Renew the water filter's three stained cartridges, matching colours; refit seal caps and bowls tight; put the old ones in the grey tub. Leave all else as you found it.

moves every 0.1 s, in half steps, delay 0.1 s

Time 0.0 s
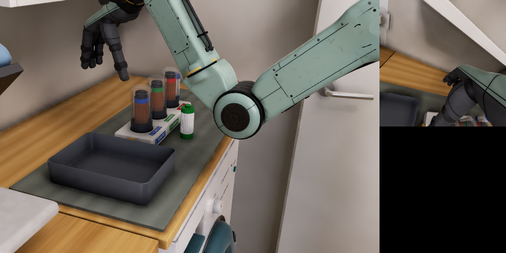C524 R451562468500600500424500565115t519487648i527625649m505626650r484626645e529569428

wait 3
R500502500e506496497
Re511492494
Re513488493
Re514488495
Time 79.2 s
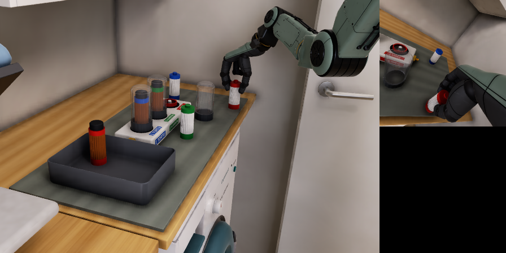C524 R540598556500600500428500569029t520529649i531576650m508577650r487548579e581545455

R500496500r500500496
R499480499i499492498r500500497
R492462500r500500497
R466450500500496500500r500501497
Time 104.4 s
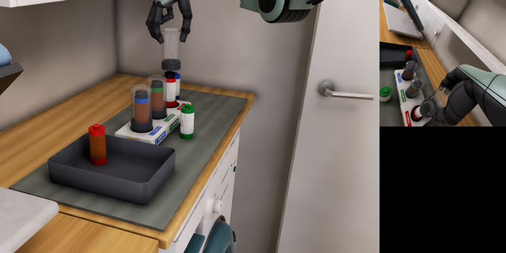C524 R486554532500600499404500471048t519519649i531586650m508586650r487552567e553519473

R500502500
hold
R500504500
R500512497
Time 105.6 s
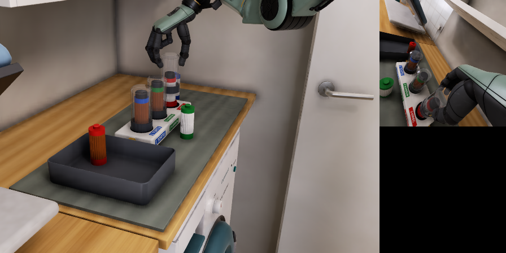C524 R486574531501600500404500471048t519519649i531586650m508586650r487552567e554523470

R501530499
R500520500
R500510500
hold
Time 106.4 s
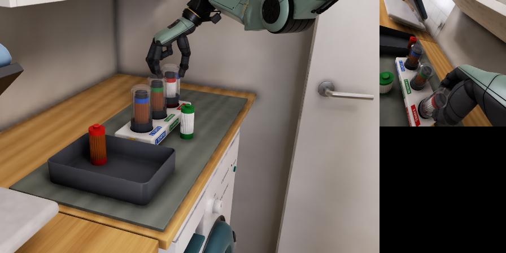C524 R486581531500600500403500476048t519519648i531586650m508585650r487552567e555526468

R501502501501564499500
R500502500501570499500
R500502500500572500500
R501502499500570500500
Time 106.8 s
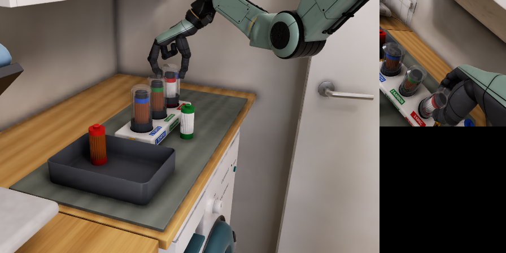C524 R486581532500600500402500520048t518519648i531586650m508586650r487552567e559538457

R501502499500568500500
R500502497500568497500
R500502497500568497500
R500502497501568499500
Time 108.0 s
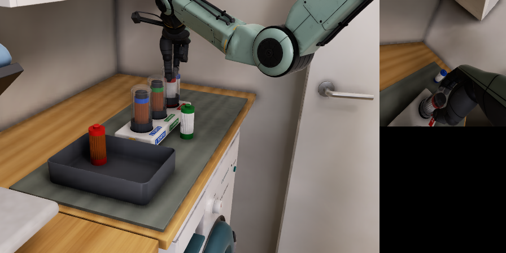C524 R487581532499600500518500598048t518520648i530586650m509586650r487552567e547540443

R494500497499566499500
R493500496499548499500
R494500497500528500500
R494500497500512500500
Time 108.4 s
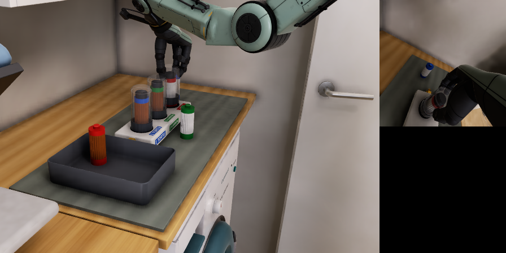C524 R487581532500600500562500579048t518520648i530587650m508587650r487552567e536530448

hold
hold
R499500499500500500500
hold
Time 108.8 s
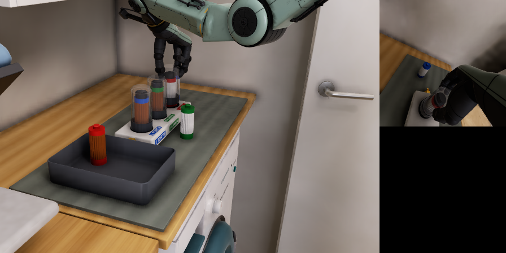C524 R487581532500600501566499575048t519520649i530587650m508587650r487552567e534528449

R497500500
hold
R500500500
hold
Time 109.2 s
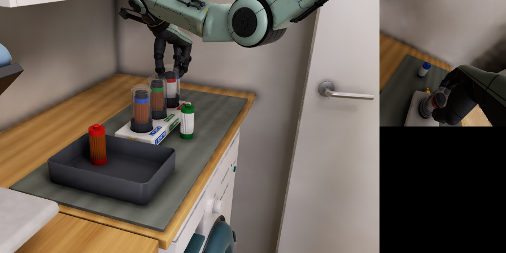C524 R487581532500600501566499575048t520520649i530587650m508586650r487552567e535529449

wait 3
R500500500
hold
hold
Rt502522496
R496500499500498500500t501511499i499494499m500494499
R493500498499496501500t500500501i500501500m500500501
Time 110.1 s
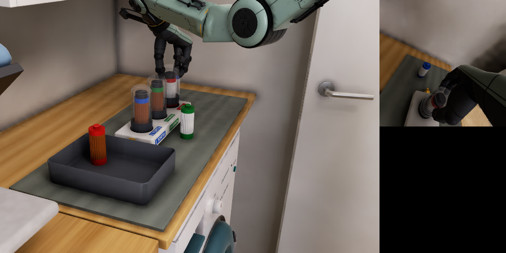C524 R487581532500600501566499575048t520520649i530587650m508586650r487552567e535529449

R493502498499494501500t500499500m500501500
R493502498500488500500
R494502500500478500500t500499499i500500499m500500499
R496502499500466500500t500498500i500501500m500500499
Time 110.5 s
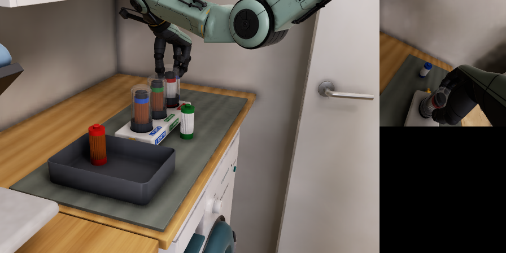C524 R487581532500600500562500578052t519518649i530589650m508589650r487552567e535530448

R499502499500448500500t500495500i500505500m500505500r500499501
R499500499499432501500i500509500m501508500r500498506
R500500500499426501500t500499500i500507500m501508500r500496508
R501500501500426500500i500502500m500504500r500497508
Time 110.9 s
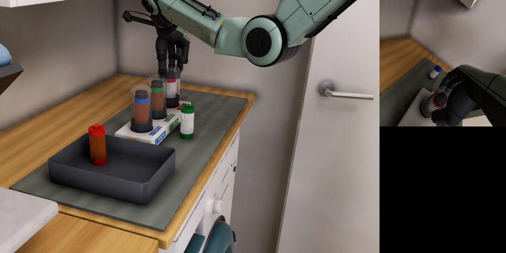C524 R486582532500600499529500596061t519514649i530595650m508594650r487551569e544538444

R503500500501428501500m500499500r500499506
R500500500501430501500t500501500m500498500r500500504
R501500501500432503500m500499500
R501500501499434501500
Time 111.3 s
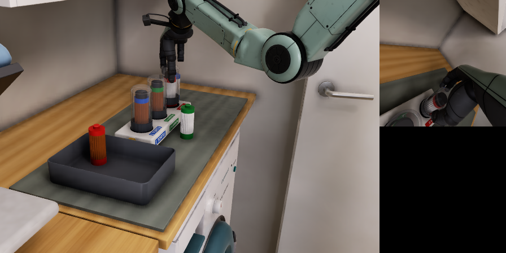C524 R486582531501600500474500597063t519515649i530597650m508597650r487548578e554545441

R501500501499434501500r500500501
R501500501499434501500
R501500501500434503500
R500500500499434501500
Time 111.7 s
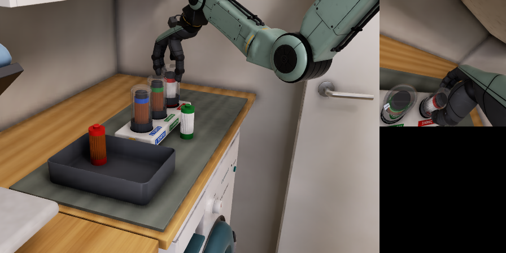C524 R486582532501600500431501572062t519515649i530597650m508597650r487548580e559545445

R500500500499434501500
R501500501499432501500
R501500501499430501500
R501498501497430500500
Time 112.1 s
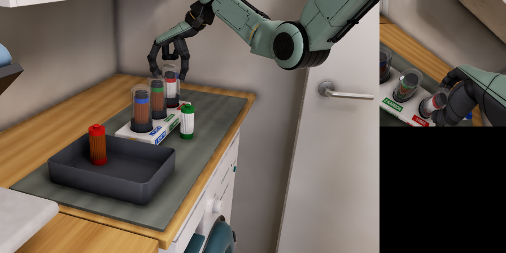C524 R486582532500600501404500529062t519515649i530597650m508597650r487548580e559540454

R501498501497436500500
R500498500499442501500
R501498499500446500500
R501498499499450499500
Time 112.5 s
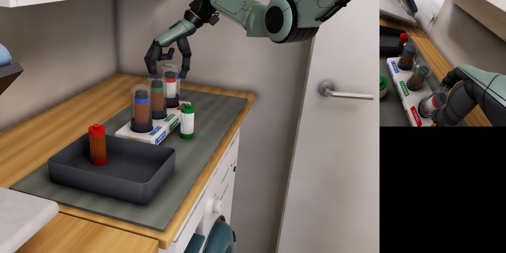C524 R486582532500600501402500480062t519515649i530597650m508597650r487548580e556528467

R500498500499456499500
R500498500500470500500
R500498500500486500500
hold
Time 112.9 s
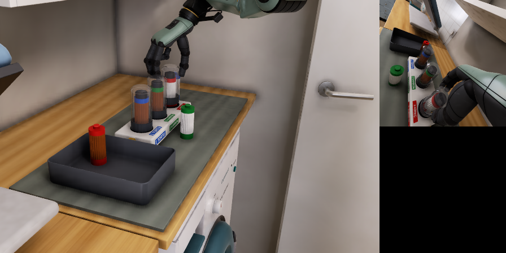C524 R486582532500600501414500449062t519515649i530597650m508597650r487548580e550513476

hold
hold
Rt500503500i500497500m500497500
Rt500505500i500495500m500495500
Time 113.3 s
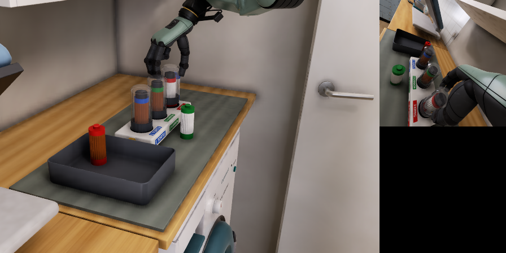C524 R486581532500600500414500449062t519515649i530597650m508597650r487548580e550513477

Rt500505500i500495500m500495500
Rt500504500i500495500m500495500
Rt500504500i500499500m500499500r500500499
Rt501512499i500497500m500497499r500501497
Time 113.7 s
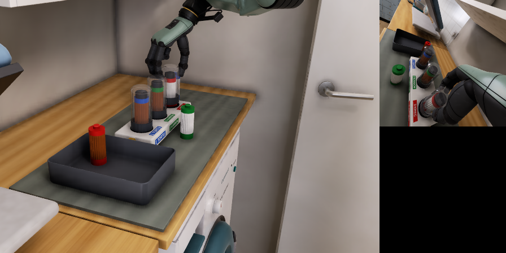C524 R486581532500600500414500449052t519519649i530590650m508590650r487548580e550513477

Rt501520497i500493499m500493498r500500496
Rt502522496i499491499m500492498r500500496
R499500499500508500500t502523496i499488498m500490498r500500497
R499500499500522500500t501519496i499489498m500491498r500500497
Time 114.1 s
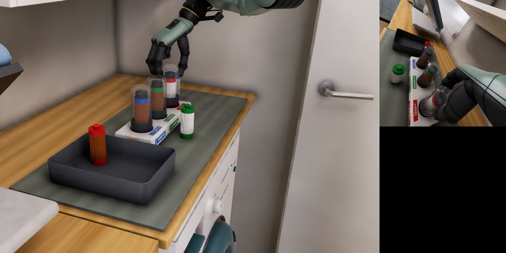C524 R487582532500600500414500449048t520522649i531590650m508589649r487548575e550513477

R499500499500536500500t501516497i499492498m500493498r500500497
R499500499500546500500t501513498i499494499m500495499r500501497
R499500499500550500500t501511499i499496500m500496500r500501497
R499500499500554500500t502510499m500497500r500501497
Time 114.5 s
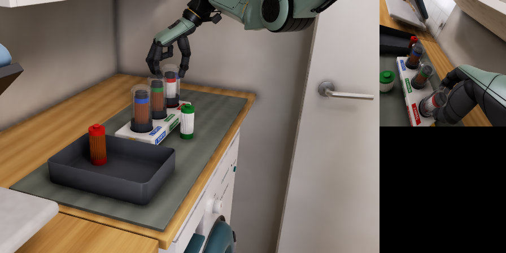C524 R487582532500600500403500476049t519521649i531589650m508589649r487549571e554524469

R499502499500562500500t502509499i500496499
R497502497501568501500t502507499i500497499m500498499r500502498
R497500497501570501500t502506500i500498500m500499500r500501500
R497500497500570500500r500500502
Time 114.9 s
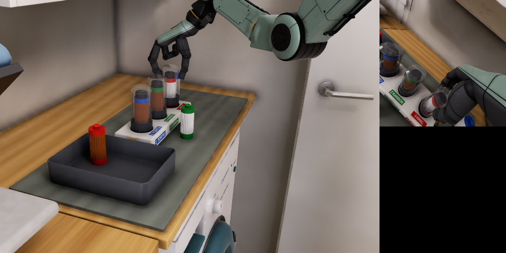C524 R487582532500600500403500524050t519520649i531589650m508589650r487551568e559537457

R497500497500570500500t503510499i499497500m499497499
R496502499501568499500t503509499r499500500
R496502499501568499500t503507499i500498499m500498499
R496500499501568499500t503506500r500500501
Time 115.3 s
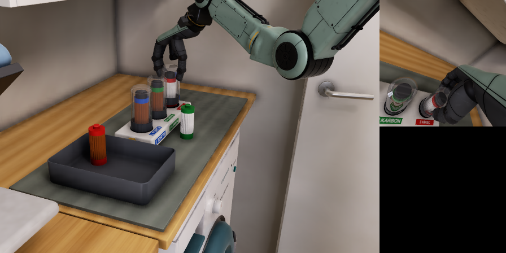C524 R487582532500600500433500574050t518520649i530589650m508589650r486551569e559545445

R496500499501566499500
R496500499501566499500t503510499i499496500m500497500
R496500499501566499500t504512498m500496499r500500499
R496500499501566499500i499495499m500495499r500501498
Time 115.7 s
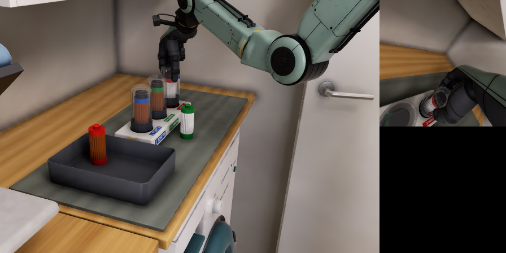C524 R487582532499600500471500596049t518521649i531589650m508589650r486550571e556545442

R494500500500570497500t504509499i500496499m500496499r500501497
R494500500499572499500t503507499m500497499r500500499
R494500500499574499500t503508499
R494500500500574497500t504509499m500496499
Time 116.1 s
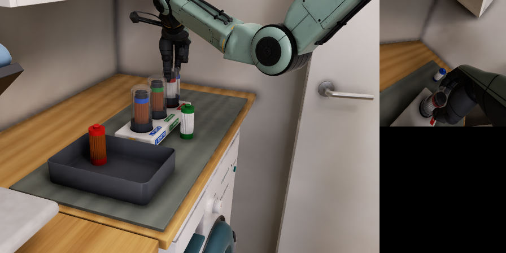C524 R487582532499600500524501597049t519521649i531589650m508589650r486551568e547541442

R494500500500566497500t504512499i499495500m500495499
R494500500500552497500t504513498m500494499r500501499
R496500501500532497500i499494499
R496500501499514499500t504510499m500495499
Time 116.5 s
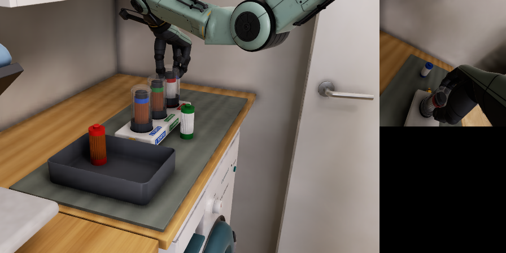C524 R487582532500600500564500577049t518522649i530590650m508589650r486551568e536530448

Rt504509499i500495499
Rt504508499m500496499
hold
R499500501500500500500
Rt504509499
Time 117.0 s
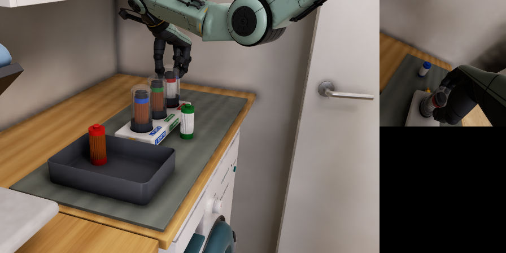C524 R487582532500600500566500575049t519521649i531589650m508589650r486552568e534528449

hold
hold
R496500501499496499500t502505500i500497500m500498500
R494500500499494499500t500501500i500499500m500499500
R494500500500492500500t500499500i500501500m500501500
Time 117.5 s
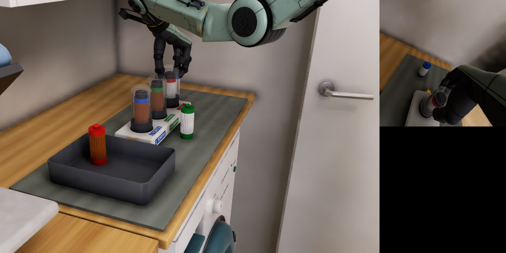C524 R487582532500600500566500575050t519521649i531589650m508589650r486552568e534528449

R496500501500488500500
R497500500499478499500t500499500i500501500m500501500
R499500499499466499500t500499500i500501500m500501500
R499500499499446501500t500496500i500504500m500504500
